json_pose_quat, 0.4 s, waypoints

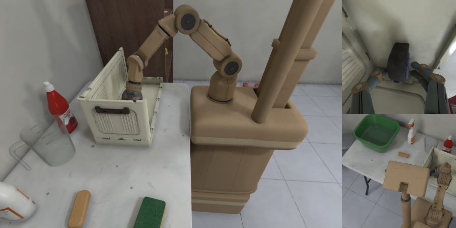R 435 148 802, 19 35 -92, -98 -1 -21, 47, tips 0 -31 122, 10 30 123, -10 31 123. Camera 231 643 1266, 5 -76 -65, -100 -7 0
{"arm": {"position": [0.435, 0.148, 0.802], "rotation": [0.197, -0.707, 0.677, 0.052], "gripper": 0.047, "thumb": [0.000, -0.031, 0.122], "index": [0.010, 0.030, 0.123], "middle": [-0.010, 0.031, 0.123]}}

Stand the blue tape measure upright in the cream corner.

{"arm": {"position": [0.435, 0.147, 0.802], "rotation": [0.197, -0.708, 0.676, 0.049], "gripper": 0.041, "thumb": [0.000, -0.027, 0.123], "index": [0.010, 0.026, 0.123], "middle": [-0.010, 0.027, 0.123]}}
